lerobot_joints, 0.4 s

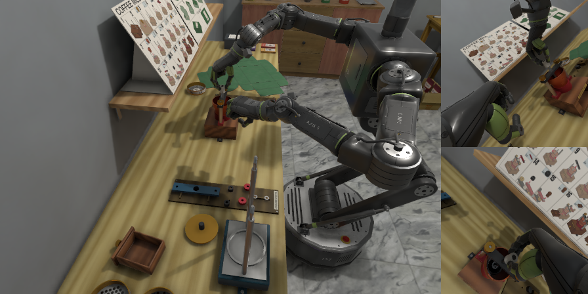R joints 98 18 -94 85 66 -70 64, 582 -3 221, -1 2 -100, 99 15 -1, 13, tips 14 32 124, 23 59 125, 6 61 125, -10 43 56, -22 42 51. L joints 76 74 -82 123 42 -28 46, 510 213 218, 44 -24 -87, -76 41 -50, 12, tips 17 -27 106, 18 -66 108, 6 -44 74, -10 -40 66, -22 -39 60. Torso joints 358. Base. Camera 448 977 760, 11 -74 -66, -99 -14 0
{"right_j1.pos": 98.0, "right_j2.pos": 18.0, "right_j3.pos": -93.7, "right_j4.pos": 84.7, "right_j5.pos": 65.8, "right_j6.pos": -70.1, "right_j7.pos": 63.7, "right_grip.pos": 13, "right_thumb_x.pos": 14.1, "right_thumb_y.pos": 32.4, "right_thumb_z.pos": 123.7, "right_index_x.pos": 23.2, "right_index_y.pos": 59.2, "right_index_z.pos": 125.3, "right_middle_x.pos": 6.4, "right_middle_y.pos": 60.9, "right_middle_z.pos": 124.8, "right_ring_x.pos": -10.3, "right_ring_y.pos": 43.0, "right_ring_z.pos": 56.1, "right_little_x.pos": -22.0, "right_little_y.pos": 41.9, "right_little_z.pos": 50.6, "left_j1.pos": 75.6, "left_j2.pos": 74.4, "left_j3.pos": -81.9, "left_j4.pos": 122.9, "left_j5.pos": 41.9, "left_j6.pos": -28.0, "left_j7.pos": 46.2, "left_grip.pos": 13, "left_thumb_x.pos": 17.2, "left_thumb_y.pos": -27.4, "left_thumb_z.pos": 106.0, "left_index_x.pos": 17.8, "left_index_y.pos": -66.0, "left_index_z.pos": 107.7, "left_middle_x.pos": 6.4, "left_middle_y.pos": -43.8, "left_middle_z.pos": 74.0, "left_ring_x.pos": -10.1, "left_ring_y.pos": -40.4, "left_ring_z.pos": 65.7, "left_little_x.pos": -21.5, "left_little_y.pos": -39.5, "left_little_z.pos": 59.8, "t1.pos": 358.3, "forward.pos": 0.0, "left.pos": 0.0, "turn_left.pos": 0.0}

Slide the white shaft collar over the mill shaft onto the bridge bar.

{"right_j1.pos": 96.5, "right_j2.pos": 18.2, "right_j3.pos": -94.4, "right_j4.pos": 85.2, "right_j5.pos": 64.1, "right_j6.pos": -69.2, "right_j7.pos": 64.7, "right_grip.pos": 0, "right_thumb_x.pos": 15.0, "right_thumb_y.pos": 47.4, "right_thumb_z.pos": 118.7, "right_index_x.pos": 21.4, "right_index_y.pos": 49.9, "right_index_z.pos": 122.1, "right_middle_x.pos": 6.3, "right_middle_y.pos": 53.5, "right_middle_z.pos": 121.7, "right_ring_x.pos": -10.6, "right_ring_y.pos": 42.5, "right_ring_z.pos": 56.0, "right_little_x.pos": -21.6, "right_little_y.pos": 41.9, "right_little_z.pos": 50.5, "left_j1.pos": 75.6, "left_j2.pos": 74.4, "left_j3.pos": -81.9, "left_j4.pos": 122.9, "left_j5.pos": 41.9, "left_j6.pos": -28.0, "left_j7.pos": 46.2, "left_grip.pos": 13, "left_thumb_x.pos": 17.2, "left_thumb_y.pos": -27.4, "left_thumb_z.pos": 106.0, "left_index_x.pos": 18.1, "left_index_y.pos": -65.9, "left_index_z.pos": 107.6, "left_middle_x.pos": 6.4, "left_middle_y.pos": -43.8, "left_middle_z.pos": 74.1, "left_ring_x.pos": -10.2, "left_ring_y.pos": -40.6, "left_ring_z.pos": 65.3, "left_little_x.pos": -21.3, "left_little_y.pos": -39.5, "left_little_z.pos": 59.9, "t1.pos": 358.3, "forward.pos": -0.1, "left.pos": -0.1, "turn_left.pos": 0.0}
